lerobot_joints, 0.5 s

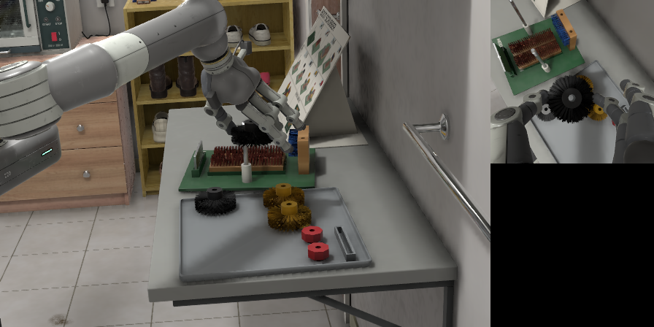R joints 41 82 101 118 -101 77 69, 528 285 181, 13 48 -87, 98 -21 3, 79, tips 0 -54 176, 30 94 177, 0 48 178, -30 95 176. Torso joints 728. Camera 1124 -1166 690, -37 86 -35, 93 37 -5
{"j1.pos": 41.2, "j2.pos": 81.7, "j3.pos": 100.5, "j4.pos": 118.0, "j5.pos": -101.5, "j6.pos": 77.3, "j7.pos": 68.5, "grip.pos": 52, "thumb_x.pos": 0.0, "thumb_y.pos": -54.3, "thumb_z.pos": 176.1, "index_x.pos": 30.3, "index_y.pos": 94.1, "index_z.pos": 176.5, "middle_x.pos": 0.0, "middle_y.pos": 47.8, "middle_z.pos": 177.9, "ring_x.pos": -30.3, "ring_y.pos": 95.3, "ring_z.pos": 175.9, "t1.pos": 727.6}

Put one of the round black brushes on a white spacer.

{"j1.pos": 28.5, "j2.pos": 77.7, "j3.pos": 101.9, "j4.pos": 118.4, "j5.pos": -104.8, "j6.pos": 77.2, "j7.pos": 84.0, "grip.pos": 42, "thumb_x.pos": 0.0, "thumb_y.pos": -33.2, "thumb_z.pos": 173.1, "index_x.pos": 30.3, "index_y.pos": 94.3, "index_z.pos": 176.1, "middle_x.pos": 0.0, "middle_y.pos": 17.5, "middle_z.pos": 171.9, "ring_x.pos": -30.3, "ring_y.pos": 95.3, "ring_z.pos": 176.0, "t1.pos": 727.2}
